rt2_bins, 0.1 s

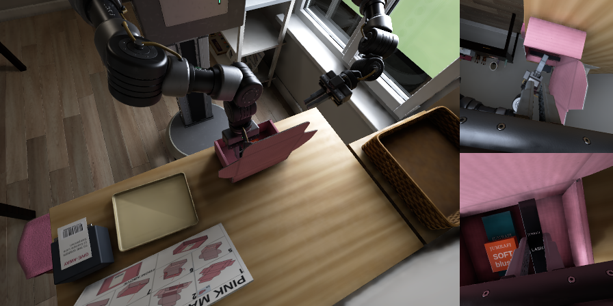R 532 -12 61, 24 0 -97, 1 -100 0, 22. L 495 255 165, 0 -92 -38, 100 1 -1, 10. Base. Camera 796 -209 720, -38 22 -90, 42 91 4

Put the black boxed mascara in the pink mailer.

0 128 127 120 128 128 128 225 128 128 128 128 128 128 232 128 128 128
